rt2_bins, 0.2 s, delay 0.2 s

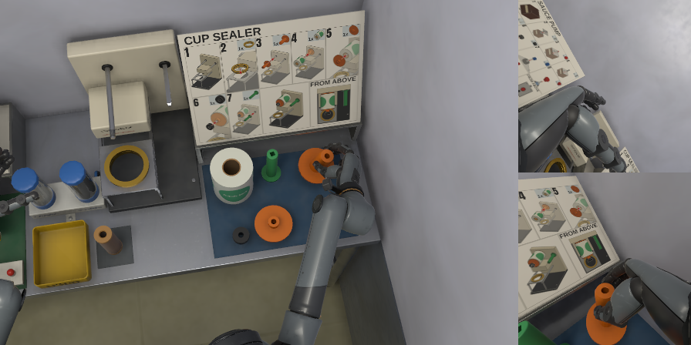R 445 -624 887, 71 29 -64, 39 -92 2, 29, tips 16 24 123, 25 68 124, 6 72 124, -13 41 60. L 563 8 1204, 28 -95 16, -96 -27 9, 96, tips 17 13 122, 29 -106 123, 6 -107 125, -18 -107 121. Base. Camera 15 -227 2228, 32 -16 -93, -44 -90 1

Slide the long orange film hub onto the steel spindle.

0 122 146 160 105 114 156 218 130 134 124 128 125 126 128 126 126 128 128 128 128 128 128 128 128 128 0 128 128 128 128 128 128 128 128 128 128 128 128 128 128 128
